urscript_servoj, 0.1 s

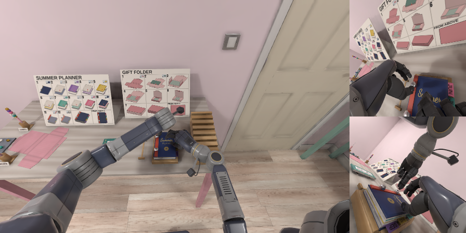R joints -39 6 39 82 87 -45 -93, 538 -19 77, 55 55 -63, 45 45 77, 23, tips 15 28 124, 24 66 126, 6 66 125, -10 40 66, -21 39 60. L joints 7 57 -70 72 14 -95 89, 581 50 91, 3 -1 -100, -82 -57 -2, 22, tips 15 -29 124, 23 -66 125, 6 -65 125, -10 -40 66, -21 -39 60. Torso joints 599. Base. Camera 114 -7 663, 71 -6 -70, -8 -100 0
servoj([-0.6772, 0.0972, 0.6870, 1.4352, 1.5110, -0.7915, -1.6180]) # right
rq_move(193) # right
set_thumb([0.015, 0.028, 0.124]) # right
set_index([0.024, 0.066, 0.126]) # right
set_middle([0.006, 0.066, 0.125]) # right
set_ring([-0.010, 0.040, 0.066]) # right
set_little([-0.021, 0.039, 0.060]) # right
servoj([0.1180, 0.9966, -1.2166, 1.2585, 0.2475, -1.6588, 1.5506]) # left
rq_move(196) # left
set_thumb([0.015, -0.029, 0.124]) # left
set_index([0.023, -0.066, 0.125]) # left
set_middle([0.006, -0.065, 0.125]) # left
set_ring([-0.010, -0.040, 0.066]) # left
set_little([-0.021, -0.039, 0.060]) # left
set_torso([0.599])
set_base([0.000, 0.000, 0.0000])

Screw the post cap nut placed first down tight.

servoj([-0.6771, 0.0974, 0.6874, 1.4251, 1.5106, -0.7902, -1.6246]) # right
rq_move(160) # right
set_thumb([0.014, 0.015, 0.126]) # right
set_index([0.024, 0.066, 0.125]) # right
set_ring([-0.010, 0.040, 0.065]) # right
servoj([0.0588, 1.0092, -1.1928, 1.1762, 0.2579, -1.7062, 1.6169]) # left
rq_move(194) # left
set_thumb([0.015, -0.028, 0.124]) # left
set_middle([0.006, -0.066, 0.125]) # left
set_base([0.000, 0.000, 0.0006])
